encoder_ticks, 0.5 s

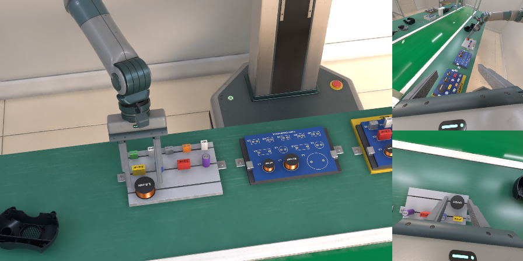R joints 66 75 -80 97 -109 57 27, 622 -548 62, 39 0 -92, 0 -100 0, 60. L joints 43 46 -14 119 -80 85 -1, 547 189 312, 19 -79 -58, -86 -42 29, 128. Torso joints 666. Base. Camera 1511 -536 1306, -63 8 -77, 15 99 -2
2797,2898,1141,3154,811,2698,2358,60,2533,2575,1889,3401,1137,3018,2033,128,666,0,0,2048

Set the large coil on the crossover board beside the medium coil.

2769,2886,1133,3137,795,2664,2363,60,2533,2575,1889,3401,1137,3018,2033,128,666,0,0,2048
